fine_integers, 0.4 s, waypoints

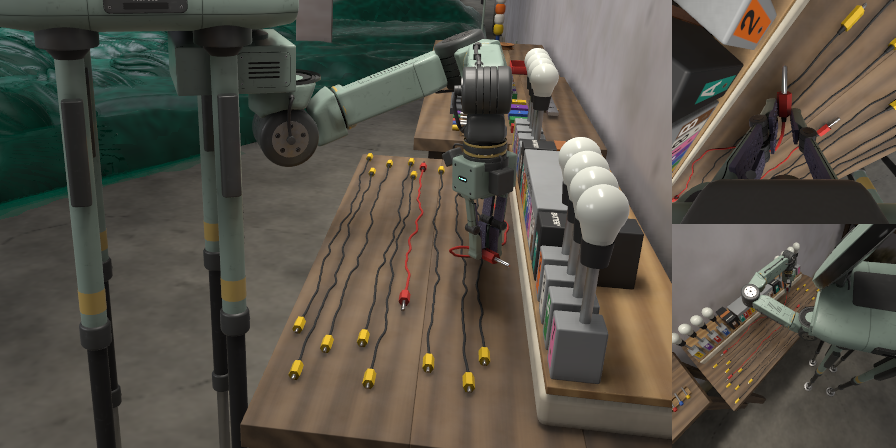R 463 -375 115, 9 2 -100, -95 -30 -9, 16. Base. Camera -55 -1389 588, 25 90 -37, 97 -26 2
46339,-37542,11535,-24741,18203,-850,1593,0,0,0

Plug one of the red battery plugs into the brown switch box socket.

46970,-31658,13171,-28457,12276,-221,14,-21,2,0
